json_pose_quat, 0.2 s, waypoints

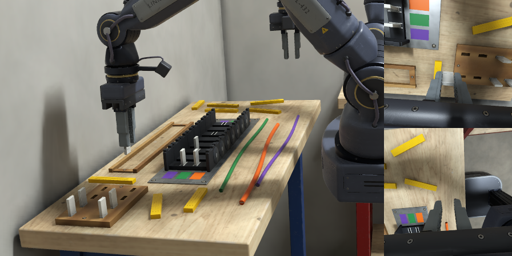R 297 -360 172, 0 -1 -100, -100 2 0, 20. L 544 283 106, 4 2 -100, 1 100 2, 19. Base. Camera 42 1360 421, 31 -92 -25, -95 -30 -8
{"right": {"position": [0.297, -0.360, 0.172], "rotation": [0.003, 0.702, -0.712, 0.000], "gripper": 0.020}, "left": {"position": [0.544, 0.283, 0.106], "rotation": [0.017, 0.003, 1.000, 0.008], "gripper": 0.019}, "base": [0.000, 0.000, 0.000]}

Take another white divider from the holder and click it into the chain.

{"right": {"position": [0.297, -0.360, 0.173]}, "left": {"position": [0.515, 0.231, 0.103], "rotation": [0.002, 0.003, 1.000, 0.003], "gripper": 0.000}, "base": [0.000, 0.000, 0.001]}
